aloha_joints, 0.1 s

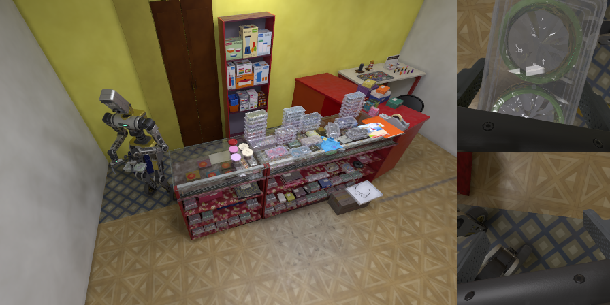R joints -27 9 -11 118 -162 72 -41, 268 -134 747, 25 32 -91, 79 -62 0, 110. L joints -10 11 -24 131 -157 104 -46, 265 74 854, 6 -34 -94, -99 -17 0, 100. Torso joints 474. Base. Camera 1391 1441 2359, -69 -24 -68, -29 96 -5
[-0.167, 0.185, -0.417, 2.281, -2.747, 1.817, -0.800, 0.90, -0.467, 0.160, -0.186, 2.067, -2.822, 1.253, -0.709, 1.00, 0.474, 0.000, 0.000, 0.000]

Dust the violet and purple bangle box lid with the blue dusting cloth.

[-0.168, 0.185, -0.418, 2.284, -2.748, 1.819, -0.799, 0.85, -0.470, 0.161, -0.185, 2.069, -2.822, 1.250, -0.710, 1.00, 0.474, 0.036, 0.002, 0.099]
